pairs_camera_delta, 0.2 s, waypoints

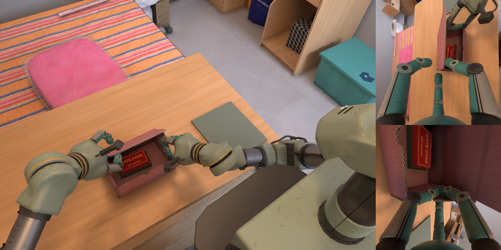R -73 58 999, -67 -13 73, 9 -99 -9, 0, tips 0 -5 145, 6 4 146, -8 8 145. L -203 68 813, 21 -13 97, 83 55 -11, 32, tips 0 24 147, 21 -12 147, -21 -12 147. Base. Camera 943, 2 -60 -80

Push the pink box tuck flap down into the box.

R: position x=-1 y=+3 z=+2 rotation rx=-0.4 ry=+0.1 rz=-0.9 grip=+6 thumb thumb_x=+0 thumb_y=+13 thumb_z=-8 index index_x=-18 index_y=-10 index_z=-13 middle middle_x=+17 middle_y=-13 middle_z=-12 | L: position x=+45 y=-34 z=+20 rotation rx=-2.6 ry=+2.6 rz=-3.3 grip=+1 thumb thumb_x=+0 thumb_y=+0 thumb_z=+0 index index_x=+0 index_y=+0 index_z=+0 middle middle_x=+0 middle_y=+0 middle_z=+0 | base forward=+0 left=+0 turn_left=+0.0
